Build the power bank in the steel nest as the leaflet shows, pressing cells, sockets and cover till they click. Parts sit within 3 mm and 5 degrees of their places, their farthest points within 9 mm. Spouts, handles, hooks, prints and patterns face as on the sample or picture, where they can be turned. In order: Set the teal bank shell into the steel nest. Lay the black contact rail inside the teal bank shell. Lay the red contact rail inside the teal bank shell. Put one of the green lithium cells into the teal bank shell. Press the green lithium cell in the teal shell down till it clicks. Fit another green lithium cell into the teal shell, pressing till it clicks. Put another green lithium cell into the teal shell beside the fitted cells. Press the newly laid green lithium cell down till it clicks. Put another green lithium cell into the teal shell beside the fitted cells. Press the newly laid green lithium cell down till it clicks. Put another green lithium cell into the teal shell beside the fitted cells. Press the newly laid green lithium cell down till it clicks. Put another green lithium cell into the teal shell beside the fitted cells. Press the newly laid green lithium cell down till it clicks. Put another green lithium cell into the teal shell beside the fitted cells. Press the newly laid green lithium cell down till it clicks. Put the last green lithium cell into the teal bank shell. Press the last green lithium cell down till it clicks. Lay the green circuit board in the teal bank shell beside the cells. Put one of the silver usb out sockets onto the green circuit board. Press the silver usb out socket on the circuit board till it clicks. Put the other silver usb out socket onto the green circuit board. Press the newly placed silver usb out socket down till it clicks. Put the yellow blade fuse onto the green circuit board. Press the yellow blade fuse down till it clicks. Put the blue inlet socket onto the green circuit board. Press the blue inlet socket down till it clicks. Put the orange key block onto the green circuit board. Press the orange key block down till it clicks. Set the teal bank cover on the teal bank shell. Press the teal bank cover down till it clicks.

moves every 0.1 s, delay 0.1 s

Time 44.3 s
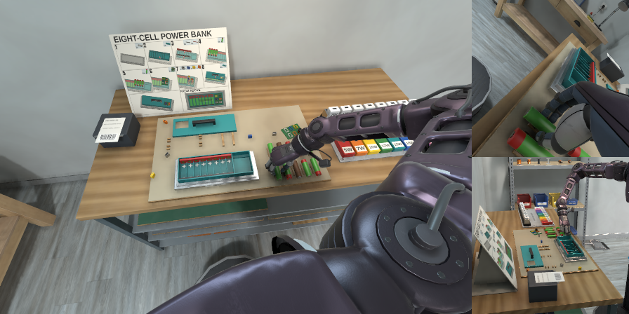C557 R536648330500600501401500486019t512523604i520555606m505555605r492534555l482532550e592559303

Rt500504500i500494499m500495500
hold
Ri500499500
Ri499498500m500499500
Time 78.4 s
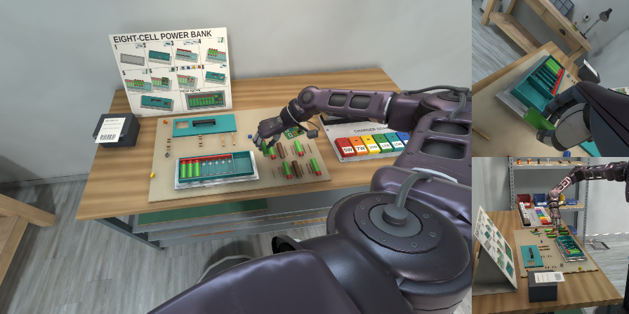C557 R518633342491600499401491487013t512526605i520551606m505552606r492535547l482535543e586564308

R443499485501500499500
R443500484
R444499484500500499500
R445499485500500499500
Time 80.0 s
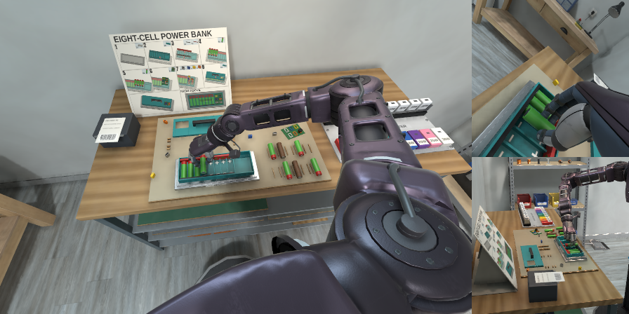C557 R474638331495600500401495487013t512526605i520551606m505552606r492535547l482535543e559570324

R499511498
hold
hold
hold
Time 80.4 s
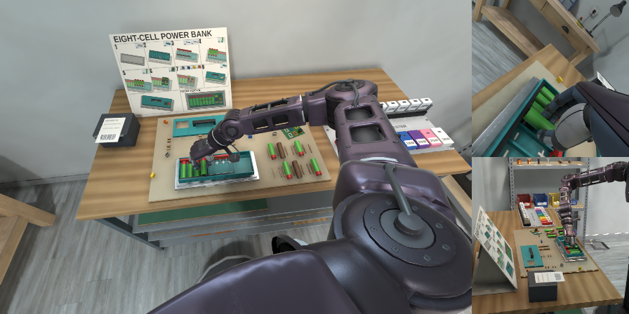C557 R473641330495600500401495487013t512526605i520551606m505552606r492535547l482535543e558572324

R500500499t502515495i499492497m500493497r499501500
Rt501505499i500497499m500498499r500501500
Rt500499500i500501500m500501500r500499500
Rt500497500i500503500m500503500r500499500
Rt500497500i499504500m500504500
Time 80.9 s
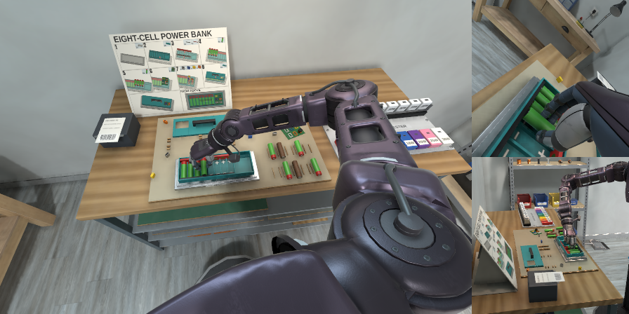C557 R473642330495600500401495487016t512524605i520552606m505553606r492535547l482535543e558572324

hold
Ri500503500
Ri500503500
R499498499500500499500
R500492500500500498500
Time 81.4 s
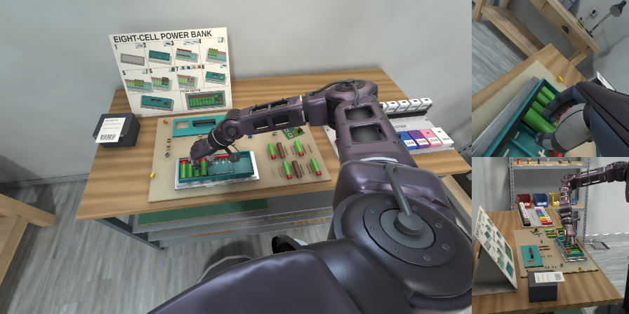C557 R473641330495600500401495487021t512522605i519555605m505556606r492535547l482535543e558572324

R503487500501500496500
R508491501501500493500t500501500r500500503l500500501
R511500500501500490500i500499500m500499500r500499503l500499505
R509508501500500492500r500499506l500499504
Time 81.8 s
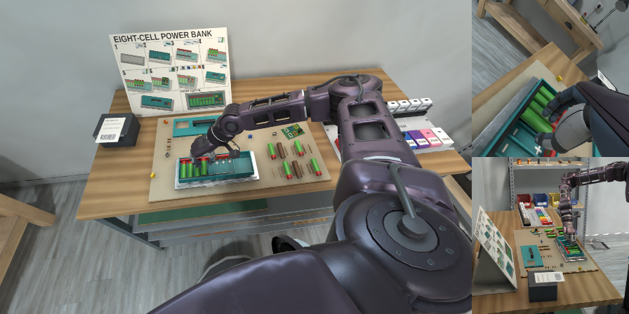C557 R476638331501600501401502487022t512522605i520557605m505556606r492535549l482535544e558569324

R504511500l500499502
R503514500500500498500l500500501
R502515500r500500502l500500501
R502512500m500501500
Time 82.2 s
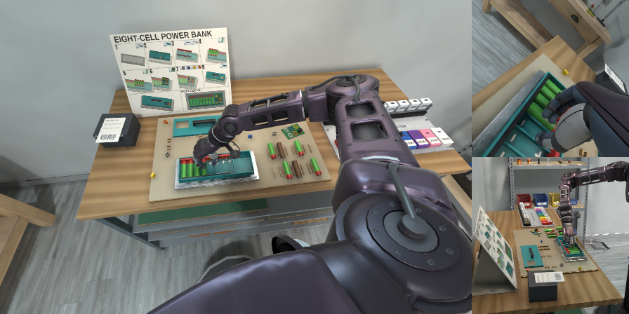C557 R477641332506600501401506487018t512523605i519553604m505554605r492534554l482534547e557569325

Rl501499502
Ri501505502m500503501
Ri502506502
Rm500504502
R503507500i502507502
R502501500i502508503
